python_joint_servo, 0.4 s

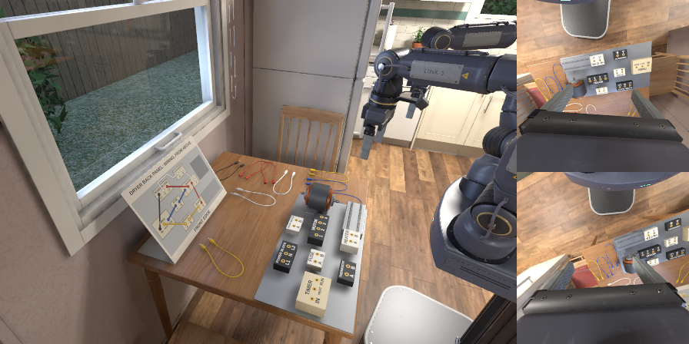R joints -25 8 7 98 -18 85 35, 358 -119 447, 0 0 -100, 0 100 0, 110. L joints -13 7 2 96 -20 83 19, 393 209 434, 0 0 -100, 0 100 0, 110. Torso joints 573. Base. Camera 226 996 837, 48 -68 -56, -81 -59 2
right.servo_j([-0.439, 0.140, 0.117, 1.708, -0.313, 1.490, 0.612])
right.gripper.move(0.110)
left.servo_j([-0.227, 0.117, 0.040, 1.671, -0.344, 1.457, 0.325])
left.gripper.move(0.110)
torso.move(0.573)
base.move(0.000, 0.000, 0.000)

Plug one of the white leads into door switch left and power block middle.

right.servo_j([-0.439, 0.142, 0.117, 1.706, -0.313, 1.490, 0.612])
left.servo_j([-0.227, 0.120, 0.040, 1.670, -0.344, 1.456, 0.325])
base.move(0.056, 0.020, 0.131)
